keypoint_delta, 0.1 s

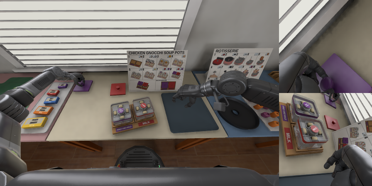R 219 425 263, 0 100 0, -87 0 49, 31, tips 15 15 125, 15 78 125, 7 44 74, -10 40 66, -21 39 60. L -470 558 529, 1 100 0, -22 0 -98, 7, tips 15 -32 123, 15 -65 124, 7 -43 72, -9 -40 64, -21 -39 58. Base. Head -1 50. Camera 587, 0 79 62, 100 0 0

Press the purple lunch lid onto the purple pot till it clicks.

R500500500504500498496500502t500500500i500500500m500500500r500500500l500500499 L502475499500501507499501493t502476491i504524490m500500497r500500498l501499498 B500500500
